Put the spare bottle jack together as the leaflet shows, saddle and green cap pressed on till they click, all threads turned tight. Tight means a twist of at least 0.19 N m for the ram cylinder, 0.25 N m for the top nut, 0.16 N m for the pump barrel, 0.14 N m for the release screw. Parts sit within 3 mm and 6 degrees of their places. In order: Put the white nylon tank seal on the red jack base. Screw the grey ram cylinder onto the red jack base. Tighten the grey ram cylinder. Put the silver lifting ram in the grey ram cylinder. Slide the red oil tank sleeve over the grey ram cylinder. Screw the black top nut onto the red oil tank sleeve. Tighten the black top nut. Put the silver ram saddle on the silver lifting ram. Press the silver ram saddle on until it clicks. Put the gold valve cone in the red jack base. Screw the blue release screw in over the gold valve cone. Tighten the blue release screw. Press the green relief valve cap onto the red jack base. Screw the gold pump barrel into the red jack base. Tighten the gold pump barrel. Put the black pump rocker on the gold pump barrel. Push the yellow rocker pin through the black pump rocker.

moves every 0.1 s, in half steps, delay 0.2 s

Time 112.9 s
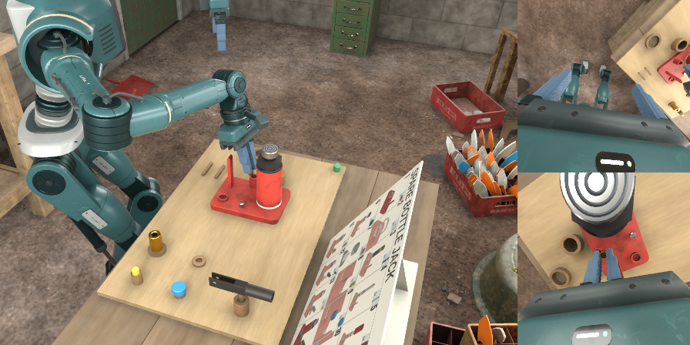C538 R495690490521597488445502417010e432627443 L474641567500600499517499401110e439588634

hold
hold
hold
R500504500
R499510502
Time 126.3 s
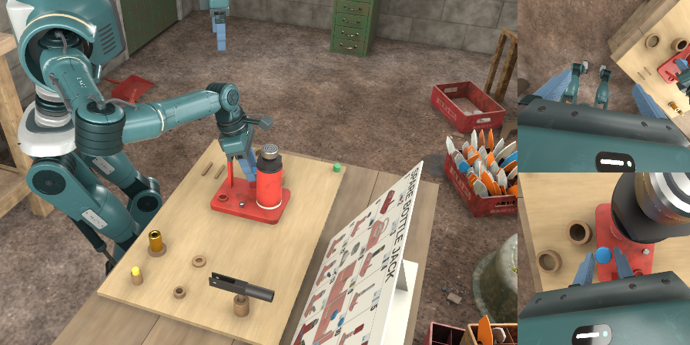C538 R496695492532595499490503401035e427628440 L474641567500600499517499401110e439588634

hold
R500500500500506500500
R500500500500534500500
R500500500500566500500
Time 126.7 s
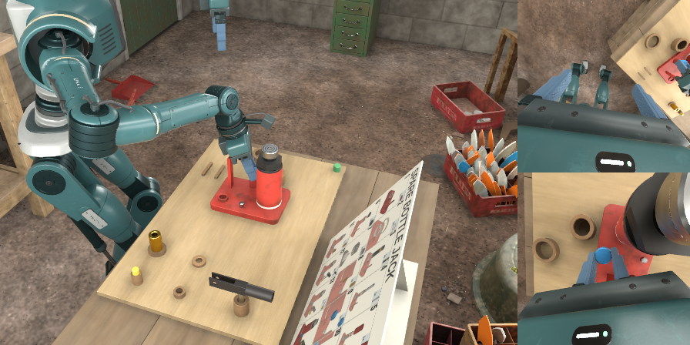C538 R496694492532595504504503400026e425628439 L474641567500600499517499401110e439588634

R500500500500590500500e548494527
R500500500500604500500
R500500500500608500500
R499500502502612501500
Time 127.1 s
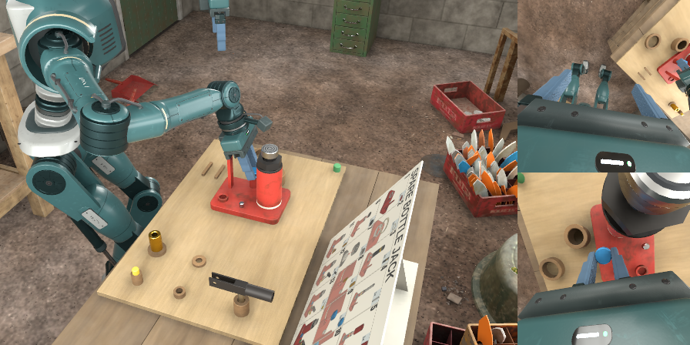C538 R496695492530595490462503408026e431628443 L474641567500600499517499401110e439588634

R499500502502610501500
R499500502500610500500
R499500502500610500500
R501498503502604501500
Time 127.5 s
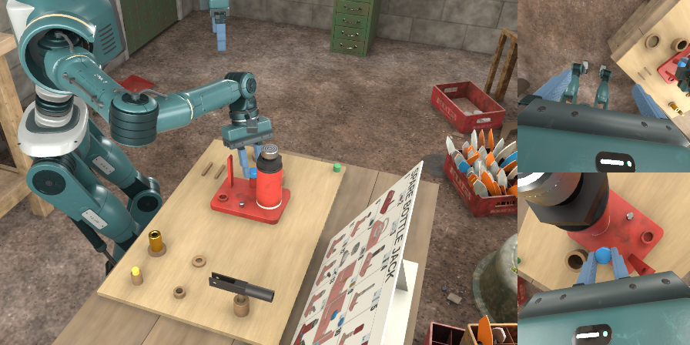C538 R496695492511595473406501466026e442629451 L474641567500600499517499401110e439588634

R501498503502586501500e518502520
R501498503500560500500
R501498503500532500500
hold
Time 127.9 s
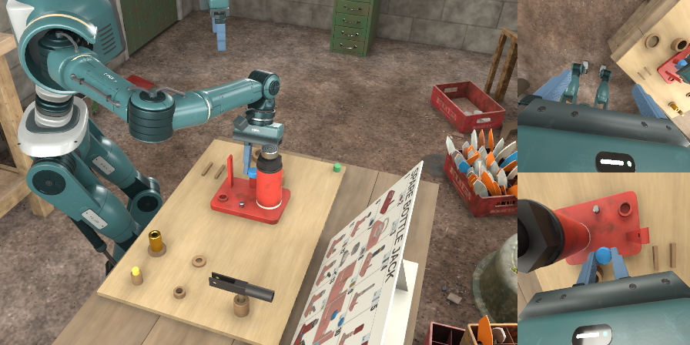C538 R496695492488595473408500539026e448631457 L474641567501600499517499401110e439588634

hold
R501498503502498501510
R501498503502498501509
R502498501500500500500
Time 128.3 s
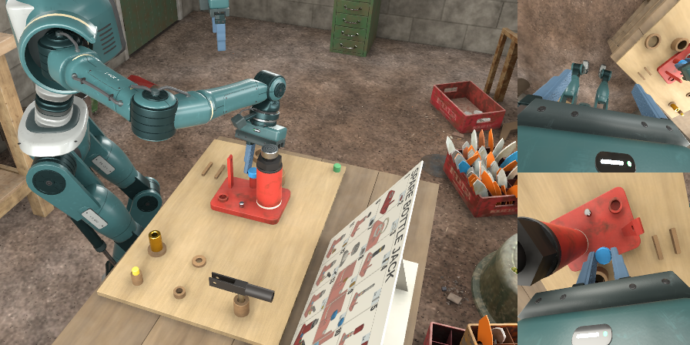C538 R496695492484595475415500552026e449631458 L474641567500600499517499401110e439588634

hold
R500502500500494500500
R500500500500466500500
R501500498501434498500
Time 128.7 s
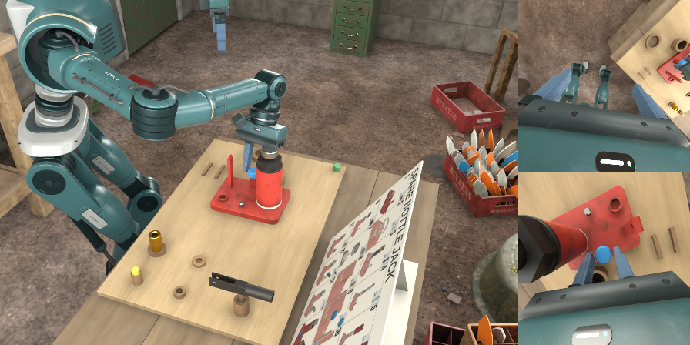C538 R496695492484595475415499552035e449631458 L474641567500600499517499401110e439588634

R501500498501408498500
R498500499500394500500
R498500499499390502500
R500500500500392500500
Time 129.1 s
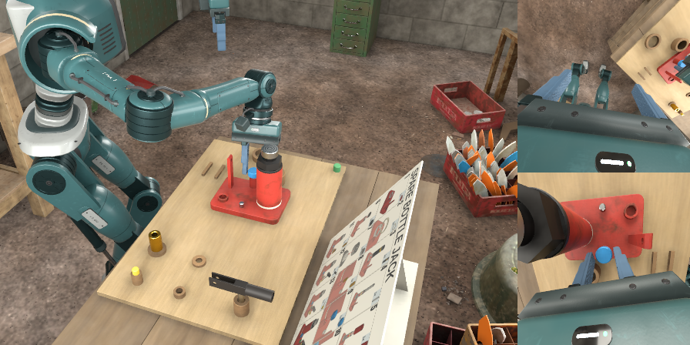C538 R496695492498596471401501511035e447631455 L474641567500600499517499401110e439588634

R501500498500390500500
R500500500500390500500e450486462
R500500500500388500500
R500500500500392500500
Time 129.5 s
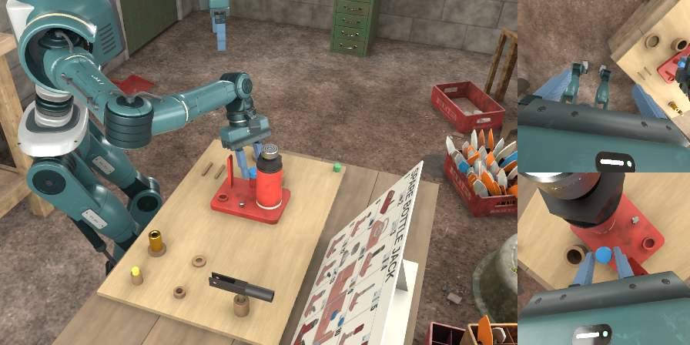C538 R496695492521595479424502435035e438629447 L474641567500600499517499401110e439588634

R498500499498414499500
R500500500498440499465
R500500500500468500500
hold
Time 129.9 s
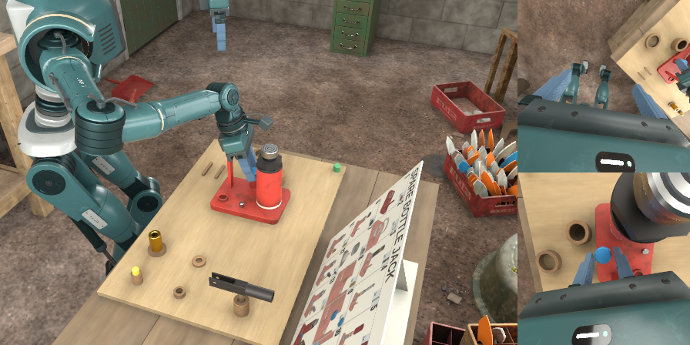C538 R496694492532595499490502401035e427628440 L474641567500600499517499401110e439588634

hold
R500500500500506500500
R500500500500534500500
R500500500500566500500
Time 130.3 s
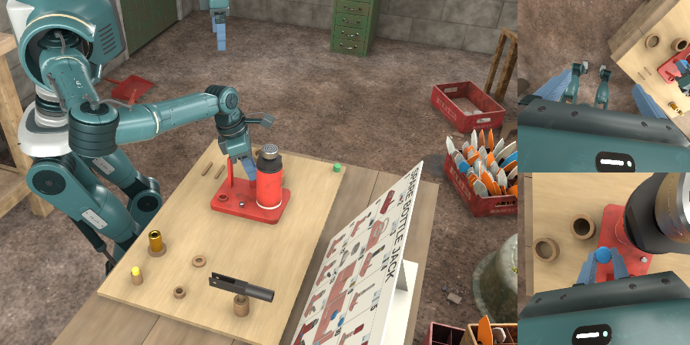C538 R496694492533594503504502400026e425628439 L474641567500600499517499401110e439588634

R500500500500590500500
R500500500502604501500
R500500500502608501500e556502538
R500500500500610500500
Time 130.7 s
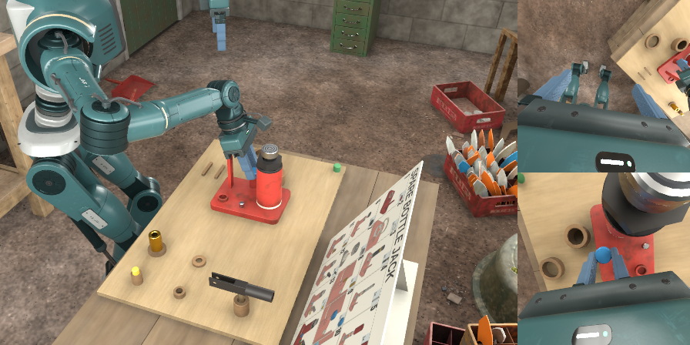C538 R496694492530595490461502408026e431629443 L474641567500600499517499401110e439588634

R500500500500612500500
R500500500500610500500e541504537
R500500500500610500500
R500500500501606498500
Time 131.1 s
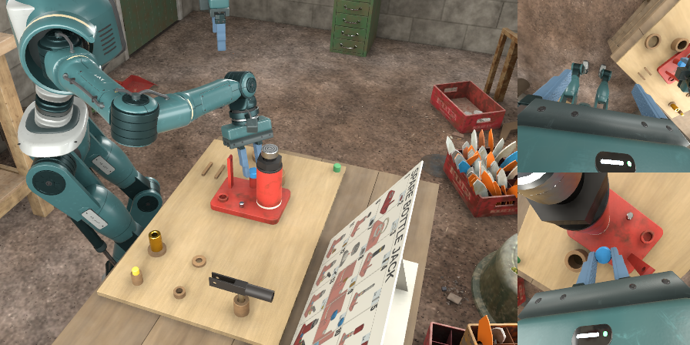C538 R496695492511595472406501466026e443630451 L474641567500600499517499401110e439588634

R502500501501584498500
R502500501500560500500
R502500501500532500500
R502500501501510498510
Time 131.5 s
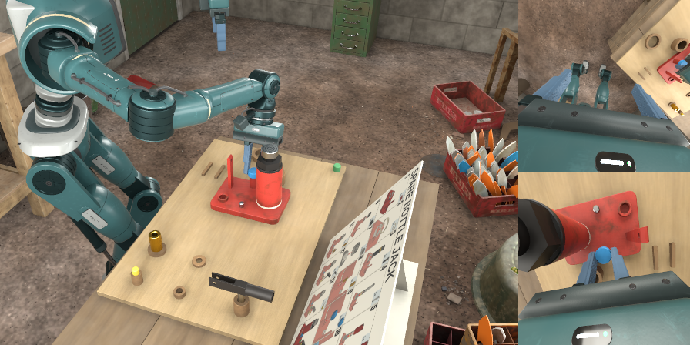C538 R496695492488595473408500540026e449631457 L474641567500600499517499401110e439588634

R502500501501500498509
hold
hold
R498500499500494500500
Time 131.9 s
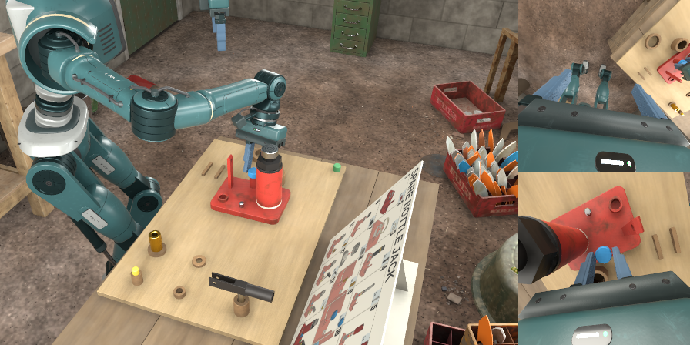C538 R496695492484596475415500552035e449632458 L474641567500600499517499401110e439588634

R498500499500466500500
R500500500500434500500
R500500500500408500500e484484481
R500500500500396500500
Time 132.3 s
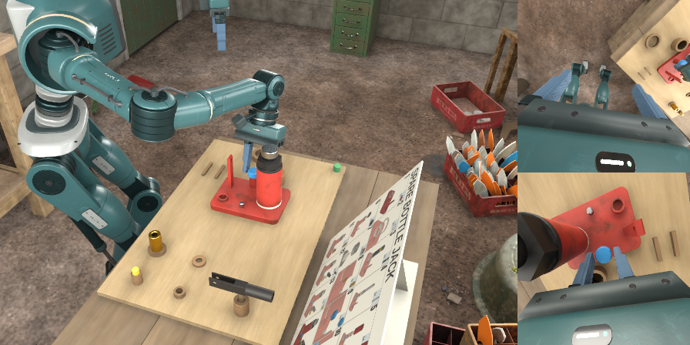C538 R496695492487596474410500543035e449632457 L474641567500600499517499401110e439588634

R501500498500392500500
R501500498500390500500
R500500500499390502500
R500500500499390502500
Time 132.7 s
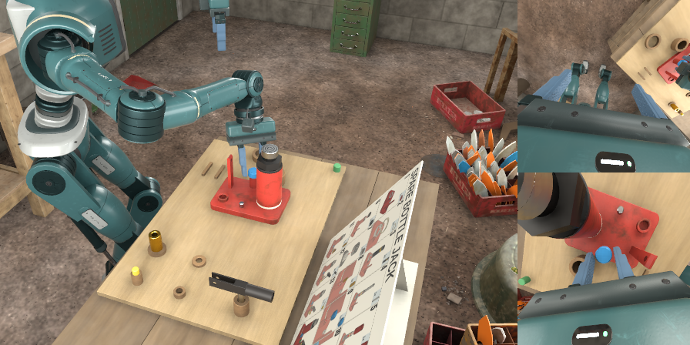C538 R496695492510596472405502470035e443629451 L474641567500600499517499401110e439588634

R500500500500390500500
R498500499500394500500
R500500500500416500500
R500500500500440500465
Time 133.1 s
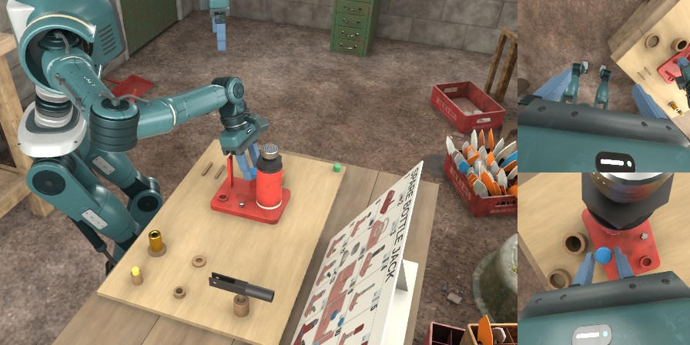C538 R496695492529595489458502409035e432629443 L474641567500600499517499401110e439588634

R500500500500468500500
hold
hold
R501500498500506500500
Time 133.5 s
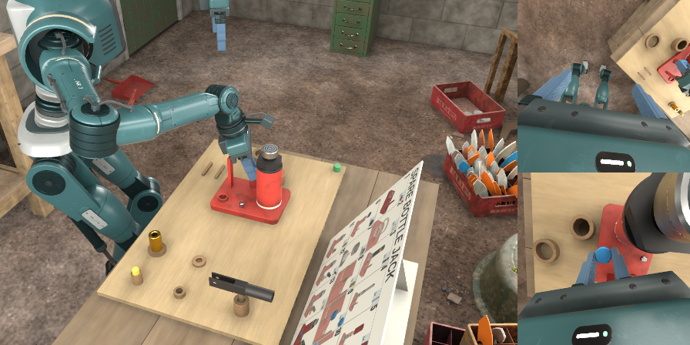C538 R496694492532595503502502400028e426628440 L474641567500600499517499401110e439588634

R501500498500534500500
R501500498500566500500e530496516
R501500498500592500500
R500500500500606500500
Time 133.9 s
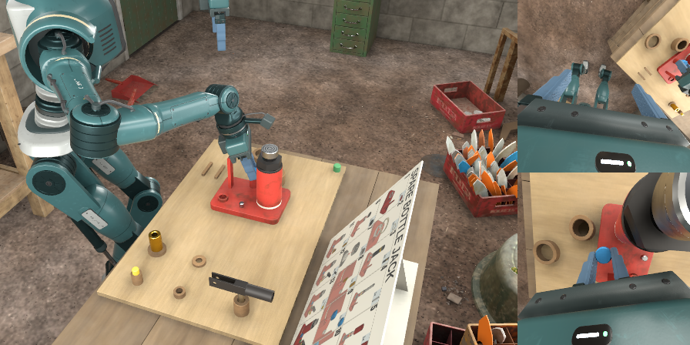C538 R496694492532595502500502400026e427629440 L474641567500600499517499401110e439588634

R500500500500610500500
R500500500500610500500e553500540
R500500500500610500500
R500502500500610500500
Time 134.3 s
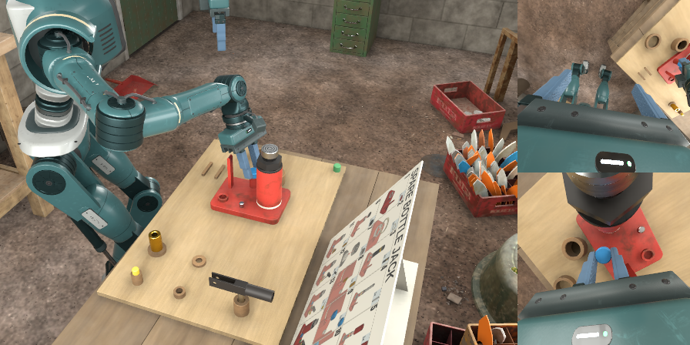C538 R496695492522595479428502431026e437629447 L474641567500600499517499401110e439588634

R500500500500610500500
R502500501500606500500
R502500501500586500500
R502500501500560500500
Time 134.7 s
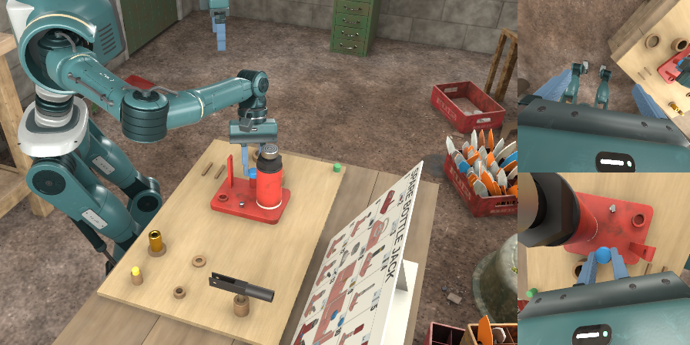C538 R496695492498596471400500506026e446630455 L474641567501600499517499401110e439588634

R502500501500532500500
hold
hold
R502500501500498500510
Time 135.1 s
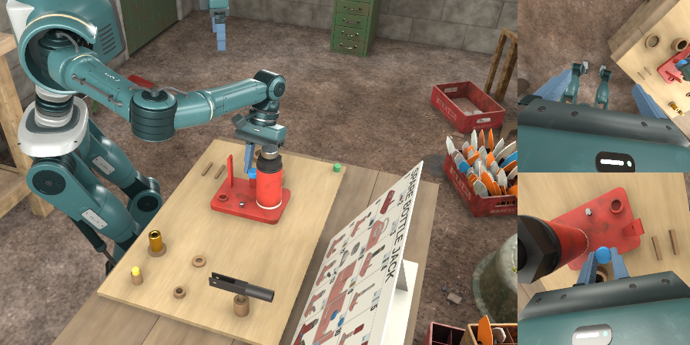C538 R496695492484595475415499552026e449632458 L474641567501600499517499401110e439588634

R502500501500498500509
hold
hold
R500500500500494500500
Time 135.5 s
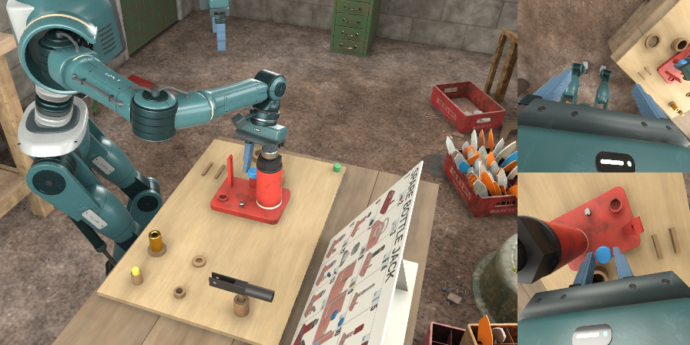C538 R496695492484595475415499552035e449632458 L474641567500600499517499401110e439588634

R500502500500466500500
R500502500500434500500
R500500500501408498500e481484478
R500498500501396498500
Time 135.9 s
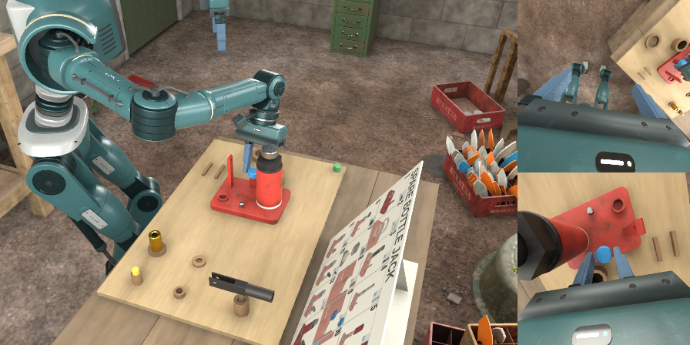C538 R496695492487595473410499543035e449632457 L474641567500600499517499401110e439588634

R498498499500390500500
R498500499499390502500
R501502498499390502500
R500500500500390500500
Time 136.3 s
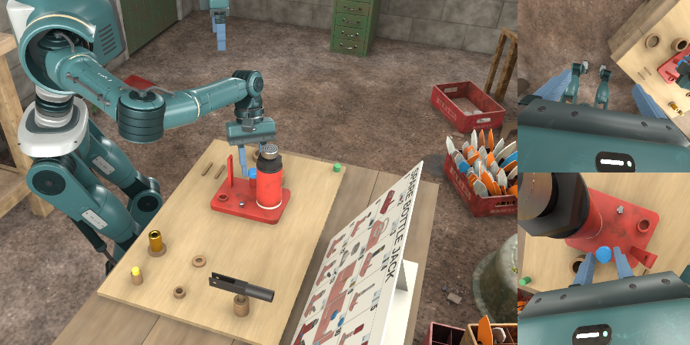C538 R496695492510596472404502470035e443629451 L474641567500600499517499401110e439588634

R500500500500388500500
R500500500500392500500
R500500500500414500500
R500500500500440500465
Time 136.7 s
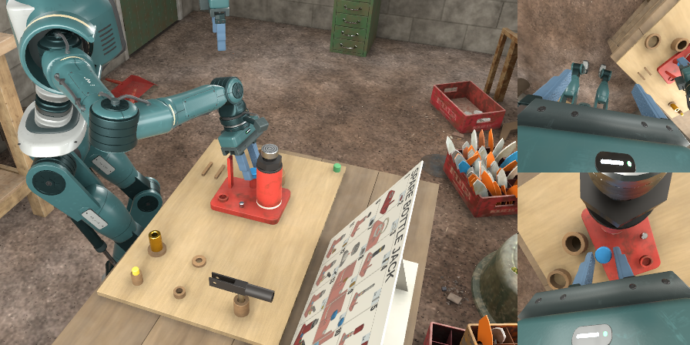C538 R496695492529595489458502409035e432629443 L474641567500600499517499401110e439588634

R500500500500468500500
R501500498
hold
R500500500500506500500
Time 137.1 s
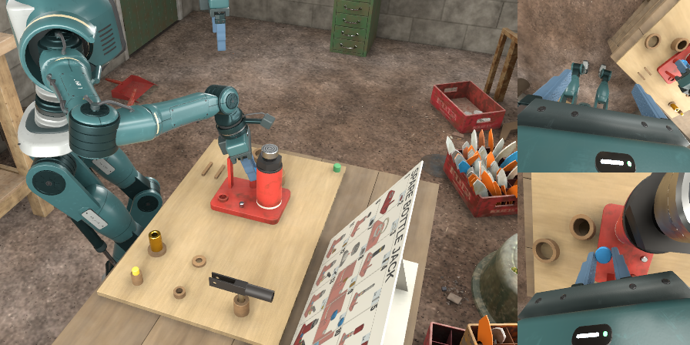C538 R496694492532595504504502400027e425628439 L474641567500600499517499401110e439588634

R501500498500534500500
R501500498500566500500e532494517
R501500498500592500500
R500500500500604500500
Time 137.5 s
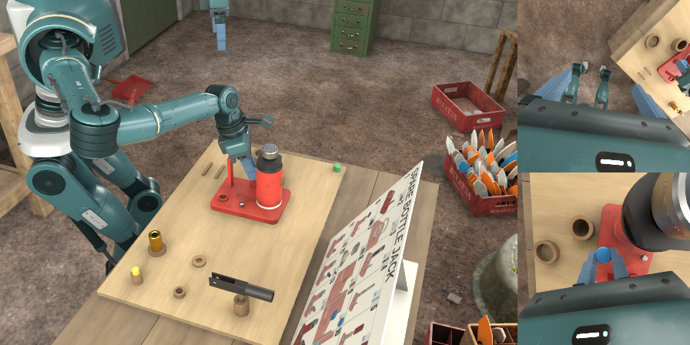C538 R496694492532595500494503400026e427629440 L474641567500600499517499401110e439588634

R500500500500610500500
R500500500500612500500
R500500500500612500500
R500500500500610500500e541504537
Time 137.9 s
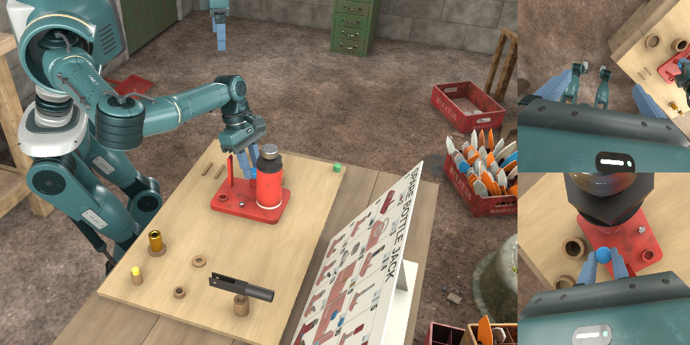C538 R496695492522595479428502430026e437629447 L474641567500600499517499401110e439588634

R500500500500610500500
R502500501500606500500
R502500501500584500500
R502500501501560498500
